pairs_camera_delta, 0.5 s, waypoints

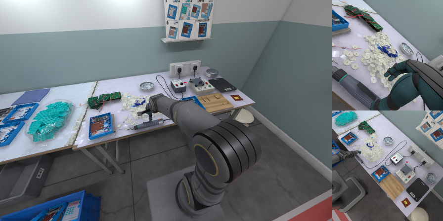R -100 33 658, -12 73 67, -30 -67 68, 55, tips 12 5 105, 20 72 106, 5 73 105. Base. Head -17 45. Camera 574, 0 -71 -71

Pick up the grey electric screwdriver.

position x=-11 y=+36 z=+23 rotation rx=+2.3 ry=+4.3 rz=-5.5 grip=-8 thumb thumb_x=+0 thumb_y=+6 thumb_z=+0 index index_x=+0 index_y=-4 index_z=+0 middle middle_x=+0 middle_y=-5 middle_z=+0 | base forward=+0 left=+0 turn_left=+0.0
